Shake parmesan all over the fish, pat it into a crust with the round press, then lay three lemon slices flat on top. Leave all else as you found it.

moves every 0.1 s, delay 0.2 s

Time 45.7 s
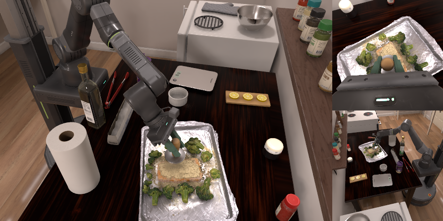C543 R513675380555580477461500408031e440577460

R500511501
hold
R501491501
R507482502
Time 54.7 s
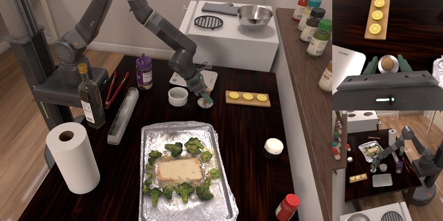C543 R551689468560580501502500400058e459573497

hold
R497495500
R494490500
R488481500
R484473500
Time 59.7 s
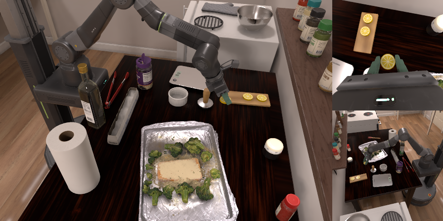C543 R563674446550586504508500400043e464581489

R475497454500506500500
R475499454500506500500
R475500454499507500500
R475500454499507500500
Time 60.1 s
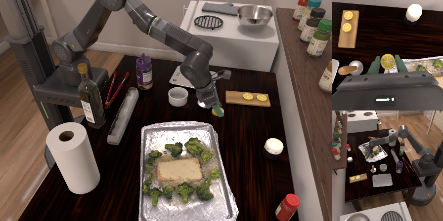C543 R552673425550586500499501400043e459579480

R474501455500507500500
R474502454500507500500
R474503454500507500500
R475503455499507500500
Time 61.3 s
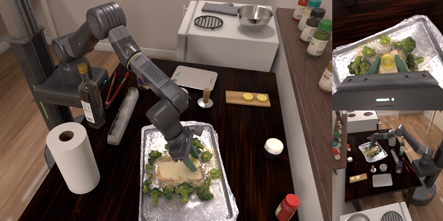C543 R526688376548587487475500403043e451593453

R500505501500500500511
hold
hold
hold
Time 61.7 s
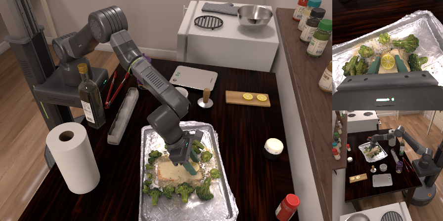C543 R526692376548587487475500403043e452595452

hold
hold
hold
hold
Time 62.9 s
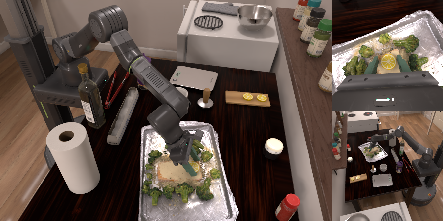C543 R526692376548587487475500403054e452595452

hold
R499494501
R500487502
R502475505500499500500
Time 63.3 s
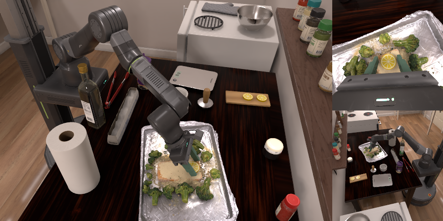C543 R526692376548587487475500403054e452595452

R507468512500498499500
R517475526500496499500
R525488540500495499500
R530495546500494498500
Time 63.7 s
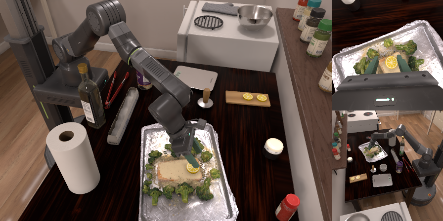C543 R529681380549586488477500403054e451590455

R530495547499493498500
R530495546499492498500
R530496546500493498500
R530496546500493498500
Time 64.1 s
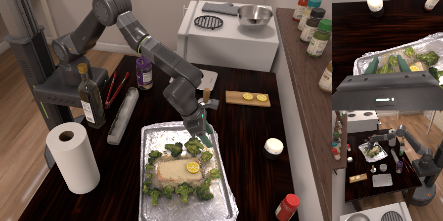C543 R542679399552585493487500401054e455586464

R530496547500493498504
R530496547500493497500
R530496546500493497505
R529495546500493497500
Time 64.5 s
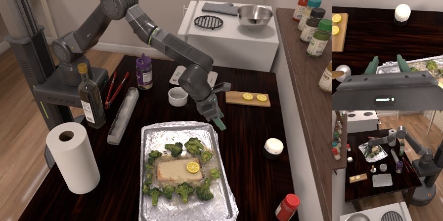C543 R556678419555583498497500400054e460585474

R529495546501493498500
R530496546501493498500
R530496546500494497500
R530496546500494497500
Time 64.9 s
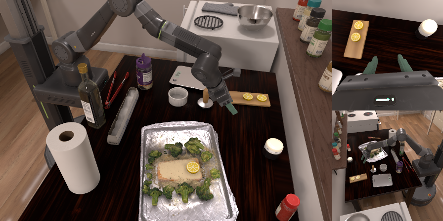C543 R570676439558581505508500400059e465585482

R530495546500493498500
R529496546501494498500
R528498545501494498500
R526505540500495498500
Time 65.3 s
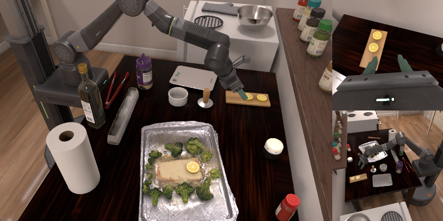C543 R584675460560580511518500402059e471589491

R523513532500496498500
R514516518
R506514506500499499500
R501507501
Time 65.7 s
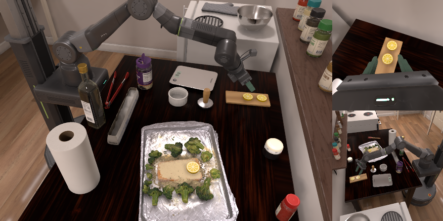C543 R595678476561578515524500403059e478595498

R499503500
hold
hold
hold
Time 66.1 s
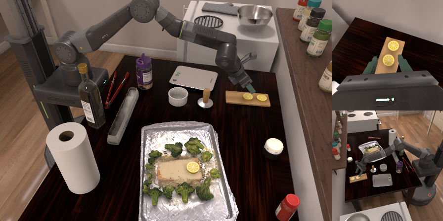C543 R596682476561578515525500403059e480598499

hold
hold
R499499499
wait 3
R501503501
R502508501500500500497
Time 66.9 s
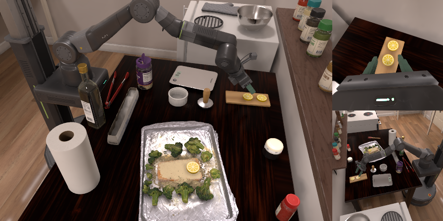C543 R595682476561578515525500403059e480598498

R505517501
R506522502500500500497
R504522502
R502516501500500500497
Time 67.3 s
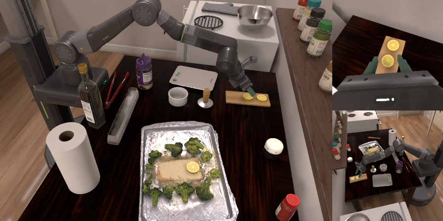C543 R597687476561578515525500403056e482601498

R500509500
R499505500500500499497
R499502500
R499500500500500500497
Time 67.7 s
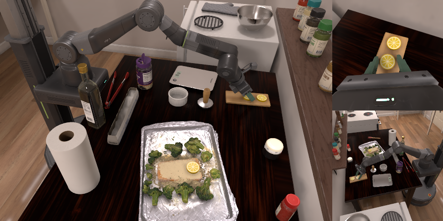C543 R598694476561578515525500403050e484607498

hold
R499499500500500500497
hold
R499497500
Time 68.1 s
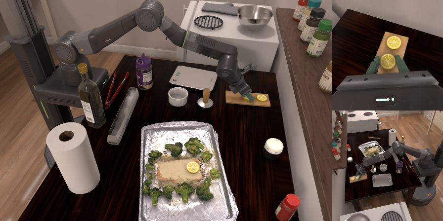C543 R598694476561578515525500403046e484607498

R499493500500500500497
R498485499
R494474495
R487469486500502500500
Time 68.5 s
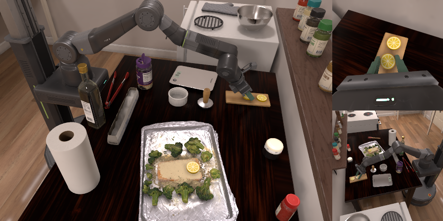C543 R598693476561578515525500403043e484606498

R476474474500504500500
R467482465500504500500
R464486461501504500500
R465487461500505500500
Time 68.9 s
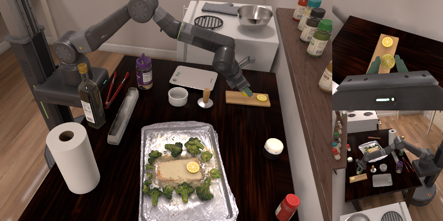C543 R591682468562578513521500402043e478597496

R465488461500505500500
R464489461500505500500
R464490461500506501500
R465490461500506501500
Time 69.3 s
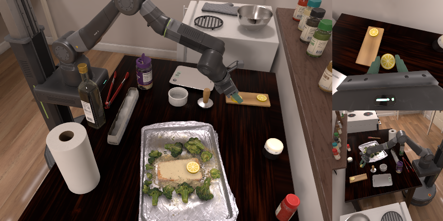C543 R575676451563577509514500401043e469587488

R465492461500506500500
R464494461500506500500
R464495460500506500500
R465497460499506500500
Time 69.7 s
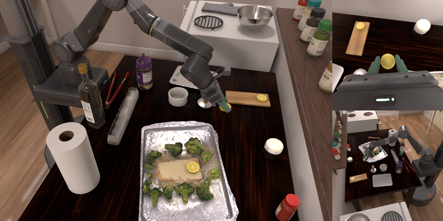C543 R560673433563578503505500400043e460580481

R465500460499506500500
R466500460500506500500
R465501459500506501500
R465502459500506501500
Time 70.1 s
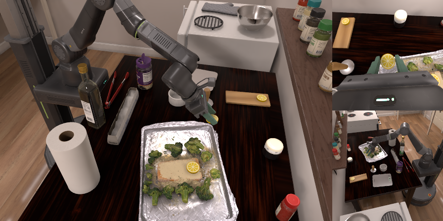C543 R544672415563577497496500400043e452577474

R466503459500507500500
R466503459500507500500
R466503459500507500500
R467504459499507500500
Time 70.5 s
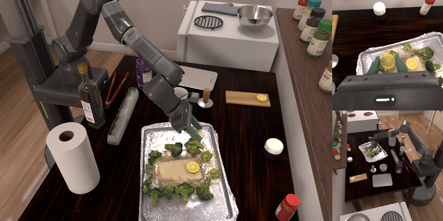C543 R529674397562578491486500401043e445577466

R469507460499506500500
R475514467500504500500
R486527481500503500500
R497533493
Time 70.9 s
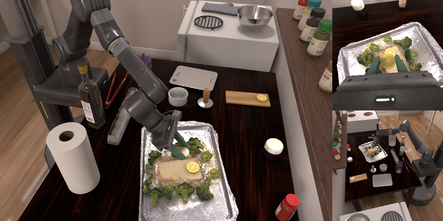C543 R515677379561578486477500403043e440579457

R501526498
R501516500
R500509501
R500505501500500500511
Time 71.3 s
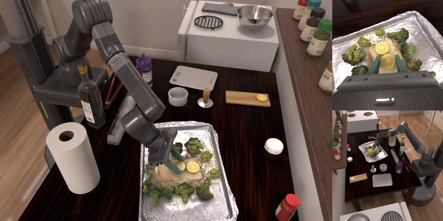C543 R513689375561578484475500403043e441586450

hold
hold
hold
hold
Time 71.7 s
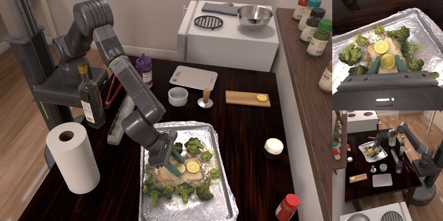C543 R514691375561578485475500403043e442588449

hold
hold
hold
hold
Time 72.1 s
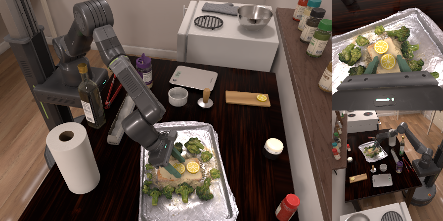C543 R514691375561578485475500403054e442588449

hold
R499499502
hold
R500498502
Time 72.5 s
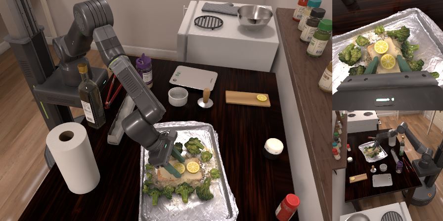C543 R514691375561578485475500403054e442588449

hold
hold
hold
hold
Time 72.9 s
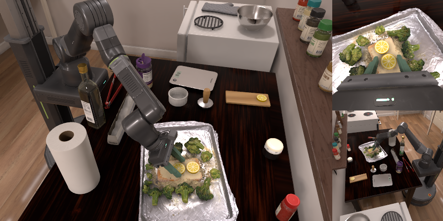C543 R514691375561578485475500403054e442588450

hold
R499495501
R500488501
R502477504
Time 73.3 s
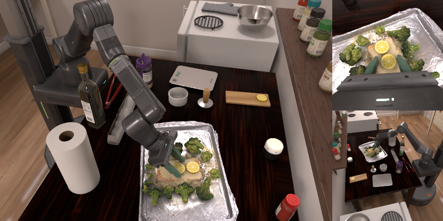C543 R514691375561578485475500403054e442588450

R507470510
R519476522499498499500
R530486532499496499500
R535494538500495499500
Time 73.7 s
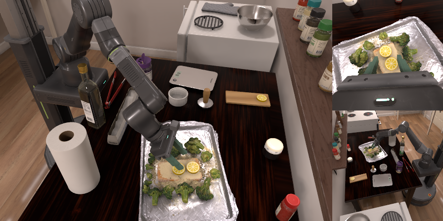C543 R516681378561578484475500403054e441583453

R536496539500495499500
R535497539500496499500
R535496539500496498500
R535496539500496498500
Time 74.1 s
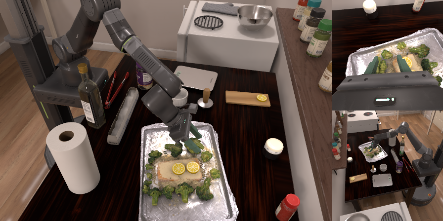C543 R532679394563577489482500402054e447581461

R536497539500496499500
R536497539499496499500
R535497539500497498503
R535496539500497498500
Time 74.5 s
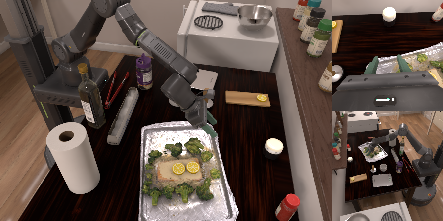C543 R548678411565576492488500401054e454581470

R536496539500497498504
R536496539500497498500
R535497538500497498506
R535496538500497498500
